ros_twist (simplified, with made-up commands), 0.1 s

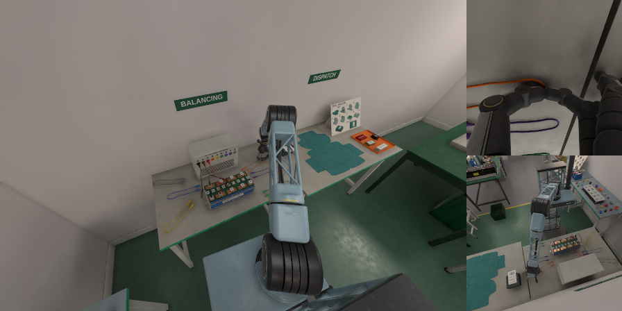R 785 -372 10, -5 -11 -99, 12 -99 10, 0, tips 0 -10 159, 30 98 175, 0 8 162, -30 108 170. Camera 17 176 954, 67 -23 -71, -33 -94 0

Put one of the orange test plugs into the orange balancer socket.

twist: {linear: {x: 0.000, y: 0.001, z: 0.000}, angular: {x: 0.00, y: 0.00, z: 0.00}}
gripper: {position: 0.000}
thumb: {thumb_x: 0.000, thumb_y: -0.101, thumb_z: 0.051}
index: {index_x: 0.000, index_y: 0.073, index_z: -0.039}
middle: {middle_x: 0.000, middle_y: 0.140, middle_z: 0.085}
ring: {ring_x: 0.000, ring_y: 0.039, ring_z: -0.031}
